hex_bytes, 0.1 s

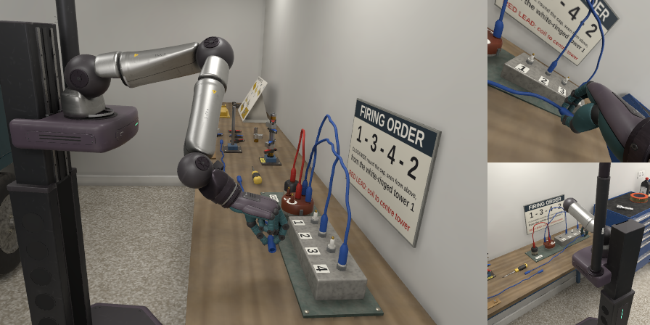R 81 431 740, 30 95 1, 95 -30 -3, 11, tips 15 34 124, 24 60 126, 7 59 125, -10 42 56, -22 41 51. Base. Camera 1329, 1 32 95, 100 -5 0

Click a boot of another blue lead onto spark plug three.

80E8627ED7A18A887BFFF800800800800800800800800800800800800800800800800800800
